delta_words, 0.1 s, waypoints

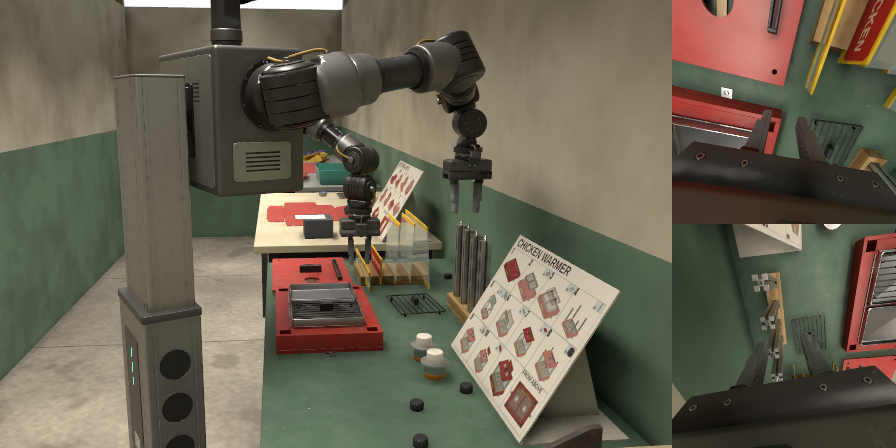R 322 266 1525, 0 100 0, -97 0 -22, 45. L 68 454 1733, 0 100 0, 99 0 11, 34. Base. Camera 566, 0 20 98, 100 0 0

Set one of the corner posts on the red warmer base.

R right 25 down 23 near 12 cw 7 L right 0 tipaway 0 B500500500
